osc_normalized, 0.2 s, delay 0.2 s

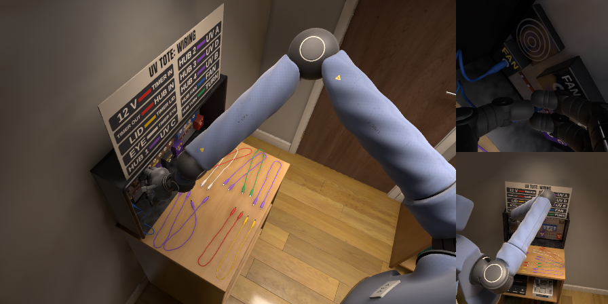R 888 136 161, 64 22 -74, 75 -38 53, 0, tips 0 -9 158, 15 8 158, -15 8 160. Base. Camera 311 341 1132, 41 -45 -79, -68 -73 7

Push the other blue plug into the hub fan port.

[-0.007, 0.034, -0.015, 0.000, 0.000, 0.000, 1.00, 0.000, 0.000, 0.000, 0.000, 0.000, 0.000, 0.000, 0.000, 0.000, 0.000, 0.000, 0.000]
